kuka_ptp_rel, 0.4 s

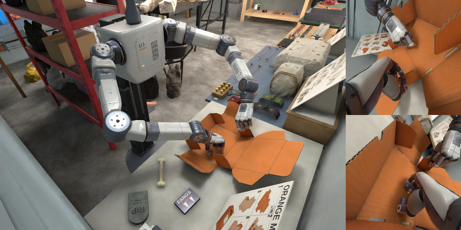R joints 61 32 -89 84 76 -34 -33, 570 -53 776, 22 -3 -98, 21 98 2, 15, tips 15 26 103, 18 68 104, 7 44 73, -9 41 65, -21 39 58. L joints 71 35 -92 76 100 -35 -69, 648 103 845, 41 0 -91, 0 100 0, 0, tips 17 -37 106, 19 -51 108, 6 -45 66, -10 -41 58, -21 -40 53. Torso joints 708. Base. Camera 838 -639 1555, -51 56 -65, 77 64 -5

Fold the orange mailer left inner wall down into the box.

R: PTP_REL {A1 -0.01, A2 -0.17, A3 0.03, A4 -0.37, A5 0.34, A6 -0.04, A7 -0.36}
R: GRIP(18.7)
L: PTP_REL {A1 -2.05, A2 6.13, A3 -4.93, A4 13.29, A5 -23.11, A6 11.70, A7 18.12}
L: SET_thumb({thumb_x 0.1, thumb_y -1.4, thumb_z -0.9})
L: SET_index({index_x 0.6, index_y 1.7, index_z -2.0})
L: SET_middle({middle_x 0.2, middle_y -0.5, middle_z -3.9})
L: SET_ring({ring_x -0.9, ring_y -1.0, ring_z -1.3})
L: SET_little({little_x -0.4, little_y -1.2, little_z -1.3})
